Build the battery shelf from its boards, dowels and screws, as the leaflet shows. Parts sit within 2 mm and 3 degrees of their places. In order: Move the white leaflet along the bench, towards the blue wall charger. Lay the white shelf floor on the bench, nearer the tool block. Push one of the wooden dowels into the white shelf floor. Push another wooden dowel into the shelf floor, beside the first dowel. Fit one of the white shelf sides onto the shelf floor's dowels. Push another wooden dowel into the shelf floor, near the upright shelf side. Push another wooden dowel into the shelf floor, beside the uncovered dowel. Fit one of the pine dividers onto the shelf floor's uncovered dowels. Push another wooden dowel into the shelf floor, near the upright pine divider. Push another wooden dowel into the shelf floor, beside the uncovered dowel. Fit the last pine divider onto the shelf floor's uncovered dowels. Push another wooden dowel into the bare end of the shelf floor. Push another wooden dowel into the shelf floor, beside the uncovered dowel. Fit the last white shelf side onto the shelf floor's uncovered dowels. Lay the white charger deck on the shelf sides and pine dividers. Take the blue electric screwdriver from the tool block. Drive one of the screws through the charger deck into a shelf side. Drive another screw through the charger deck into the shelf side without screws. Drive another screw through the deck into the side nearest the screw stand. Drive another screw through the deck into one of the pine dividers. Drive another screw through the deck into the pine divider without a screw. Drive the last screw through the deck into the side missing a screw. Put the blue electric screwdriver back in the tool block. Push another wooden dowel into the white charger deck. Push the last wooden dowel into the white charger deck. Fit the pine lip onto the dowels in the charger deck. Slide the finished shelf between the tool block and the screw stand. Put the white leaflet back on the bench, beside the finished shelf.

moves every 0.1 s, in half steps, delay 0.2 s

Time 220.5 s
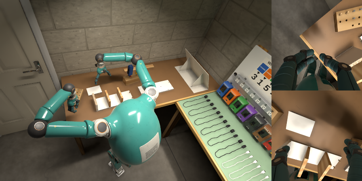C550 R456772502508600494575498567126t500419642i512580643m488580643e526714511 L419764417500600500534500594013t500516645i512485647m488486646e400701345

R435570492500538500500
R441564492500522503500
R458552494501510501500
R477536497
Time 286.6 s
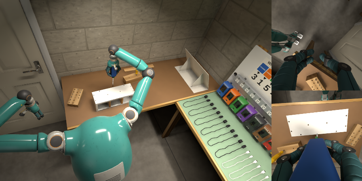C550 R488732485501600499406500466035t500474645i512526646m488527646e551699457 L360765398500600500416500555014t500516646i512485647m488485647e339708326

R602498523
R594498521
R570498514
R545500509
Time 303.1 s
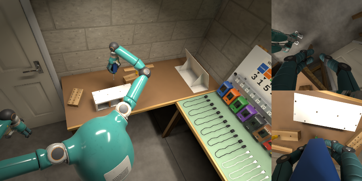C550 R485737501501600500419501442035t500474645i512526646m488527646e545706467 L352764364500600500405500530014t500516646i512485647m488485647e351709289

R428516473500506500500
R411520467500508500500
R402520465500508500500
R402520465501508501500e431488518
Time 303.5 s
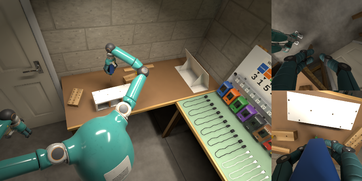C550 R474740496501600500417501445035t500474645i512526646m488527646e536705470 L352764364500600500405500530014t500516646i512485647m488485647e351709289

R402522465501508501500e429488514
R405520465499508501500
R405520465499508501500
R404520466501508501500
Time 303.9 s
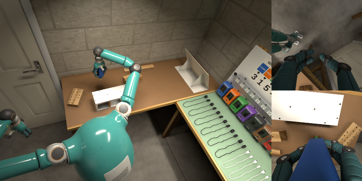C550 R455744490501600500414501449035t500474645i512526646m488527646e525704473 L352764364500600500405500530014t500516646i512485647m488485647e351709289

R404522466501508501500
R404520466500508500500e414498496
R405520465501508501500e411496490
R404520463501508501500e412502486
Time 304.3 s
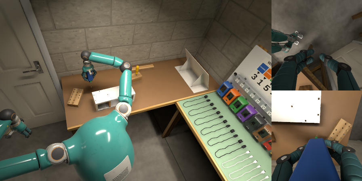C550 R434749482502600500411501455035t500474645i512526646m488527646e506704475 L352764364500600500405500530014t500516646i512485647m488485647e351709289

R402522465500508503500e408508482
R405520467500508503500e414508476
R410520466501508501500e414510470
R418520469500508500500e417514467
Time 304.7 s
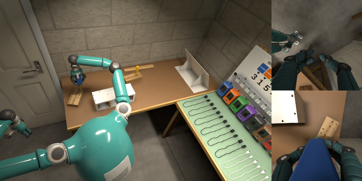C550 R414754475501600499408501460035t500474645i512526646m488527646e487705472 L352765364500600500405500530014t500516646i512485647m488485647e351709289

R441522477500506500500e441514475
R466518489
R486508494
hold
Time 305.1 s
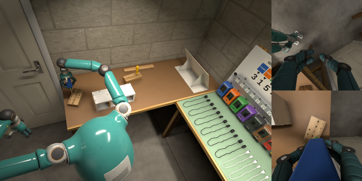C550 R396759468502600499406502466035t500474645i512526646m488527646e468708465 L352764364500600500405500530014t500516646i512485647m488485647e351708289

R500498500
hold
hold
hold
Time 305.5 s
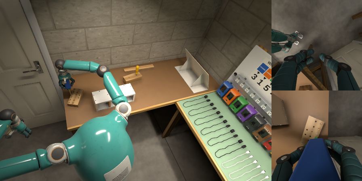C550 R394760468501600499406501466035t500474645i512526646m488527646e468708465 L352764364500600500405500530014t500516646i512485647m488485647e351708289

hold
hold
hold
R501494499
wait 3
R503510497501502501500
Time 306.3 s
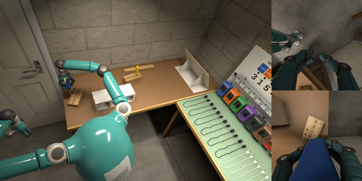C550 R395760468501600499406501466035t500474645i512526646m488527646e468708465 L352764364500600500405500530014t500516646i512485647m488485647e351708289

R506518494
R506520497
R501516499499500501500
R500516500
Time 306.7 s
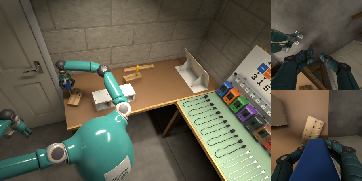C550 R395762467501600500406501466035t500474645i512526646m488527646e469709466 L352764364500600500405500530014t500516646i512485647m488485647e351708289

R500514500
R500514500
hold
hold
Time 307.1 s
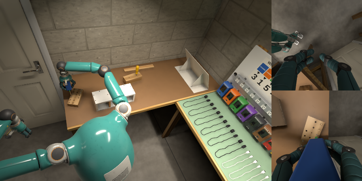C550 R395764467500600500406500466035t500474645i512526646m488527646e470710467 L353764363500600500405500530014t500516646i512485647m488485647e351708289

hold
hold
R501500501
R501488501
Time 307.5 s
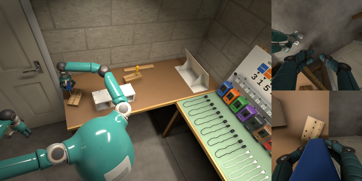C550 R395764467500600499406500466035t500474645i512526646m488527646e470710467 L352764364500600500405500530014t500516646i512485647m488485647e351708289

R500470500
R499452499
R499444499e496468484
R503440500
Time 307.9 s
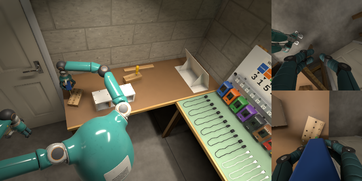C550 R395760467500600499406500466035t500474645i512526646m488527646e469708466 L352764364500600500405500530014t500516646i512485647m488485647e351708289

R523432497
R547428496
R575440493
R592454490
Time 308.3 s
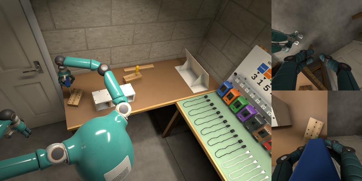C550 R398747467500600499406500466035t500474645i512526646m488527646e473701465 L352764364500600500405500530014t500516646i512485647m488485647e351709289

R600460490e593478523
R602460489e593476514
R603460487e595482510
R599464489e588488506
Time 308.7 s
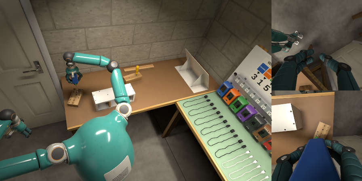C550 R418737465500600500406500466035t500474645i512526646m488527646e493696470 L352764364500600500405500530014t500516646i512485647m488485647e351709289

R600472490e588494503
R592482490e585500500
R569498493e562506500
R545506494e542508500
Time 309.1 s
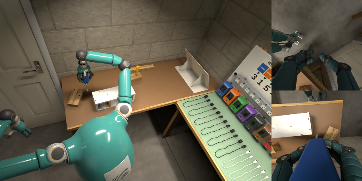C550 R440731462500600500406500466035t500474645i512526646m488527646e513695471 L352764364500600500405500530014t500516646i512485647m488485647e351709289

R520506497e520504500
hold
R500498500499500499500
hold
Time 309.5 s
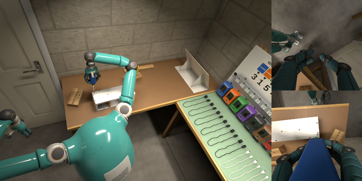C550 R448732461500600500406500466035t500474645i512526646m488527646e519695471 L352764364500600500405500530014t500516646i512485647m488485647e352708289

hold
hold
hold
R503490500
R507486499
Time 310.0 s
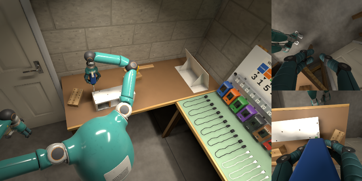C550 R448732461501600500406500466035t500474645i512526646m488527646e518696471 L352764364500600500405500530014t500516646i512485647m488485647e351708289

R507494499
R504508499
R501510499
hold
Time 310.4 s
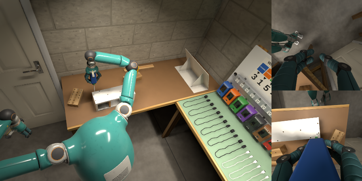C550 R449731461500600500406500466035t500474645i512526646m488527646e519695470 L352764364500600500405500530014t500516646i512485647m488485647e351708289

hold
hold
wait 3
R493502499
R484508499
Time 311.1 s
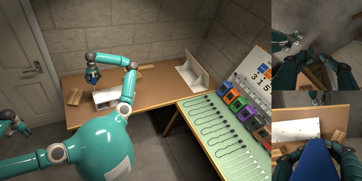C550 R450732461501600500406500466035t500474645i512526646m488527646e520696471 L352764364500600500405500530014t500516646i512485647m488485647e351708289

R484514499
R490514499
R496514499
R499514499
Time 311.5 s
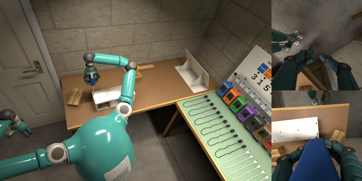C550 R447735461501600500406501466035t500474645i512526646m488527646e517696471 L352764364500600500405500530014t500516646i512485647m488485647e351708289

R500514500
R501514501
R501514499
R501514499
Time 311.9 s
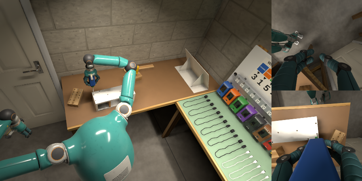C550 R447738461501600500406500466035t500474645i512526646m488527646e517697472 L352764364500600500405500530014t500516646i512485647m488485647e351708289

R500512500
R500510500
R499512501
hold
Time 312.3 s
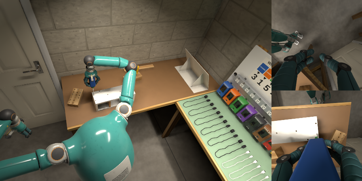C550 R447740461500600500406500466035t500474645i512526646m488527646e518698472 L352764363500600500405500530014t500516646i512485647m488485647e351708289

R501514501
hold
hold
hold
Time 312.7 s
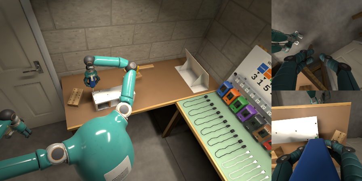C550 R447740460500600500406500466035t500474645i512526646m488527646e518699472 L352765363500600500405500530014t500516646i512485647m488485647e351708289

hold
R500514503
hold
R500516503
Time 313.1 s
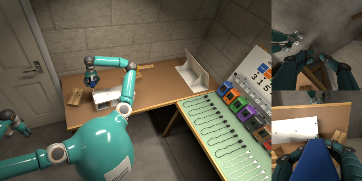C550 R447740461500600500406500466035t500474645i512526646m488527646e518699472 L352764364500600500405500530014t500516646i512485647m488485647e351708289

R499518501
R501518501
R501520501
R500522503
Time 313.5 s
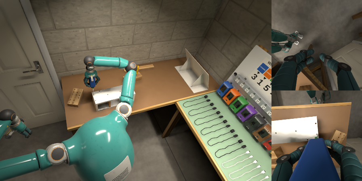C550 R447741460500600500406500466035t500474645i512526646m488527646e518699472 L352764363500600500405500530014t500516646i512485647m488485647e351708289

R500522503
R500524503
R500524503
hold
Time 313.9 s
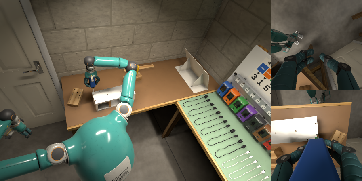C550 R447741460500600500406500466035t500474645i512525646m488527646e518699472 L352764363500600500405500530014t500516646i512485647m488485647e351708289

hold
hold
hold
hold
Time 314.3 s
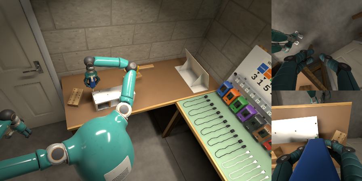C550 R447741460500600500406500465035t500474645i512525646m488527646e518699473 L352764363500600500405500530014t500516646i512485647m488485647e351708289

hold
R500520503
R500522503
hold
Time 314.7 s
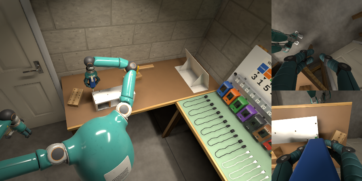C550 R447742460500600500406500465035t500474645i512525646m488527646e518699473 L352764363500600500405500530014t500516646i512485647m488485647e351708289

R500522503
R500524503
R500524503
R500524503
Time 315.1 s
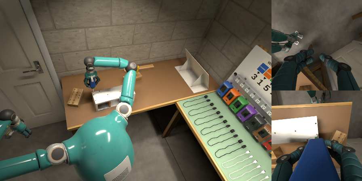C550 R447742460500600500406500465035t500474645i512525646m488527646e518699473 L352764363500600500405500530014t500516646i512485647m488485647e351708289

R500526503
R500526503
R500526503
R500528503
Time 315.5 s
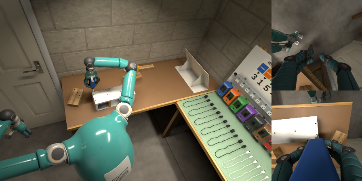C550 R447743460500600500406500465035t500474645i512525646m488527646e518700473 L353764363500600500405500530014t500516646i512485647m488485647e351708289

R500528503
R500528503
R500530503
hold
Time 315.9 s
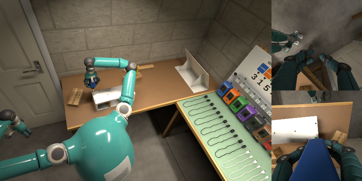C550 R447743460500600500406500465035t500474645i512525646m488527646e518700473 L353764363500600500405500530014t500516646i512485647m488485647e351708289

hold
hold
hold
Re503502500
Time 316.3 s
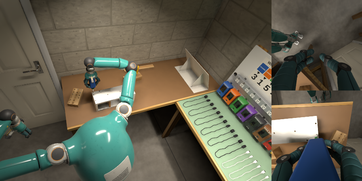C550 R447743460500600500406500465035t500474645i512525646m488527646e518700473 L353764363500600500405500530014t500516646i512485647m488485647e351708289

hold
R501528504
hold
hold
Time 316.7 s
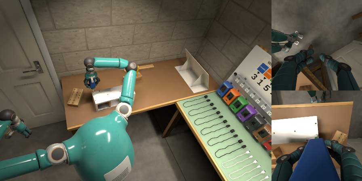C550 R447744460500600500406500465035t500474645i512525646m488527646e519699472 L352764363500600500405500530014t500516646i512485647m488485647e351709289

hold
R500528503
hold
hold
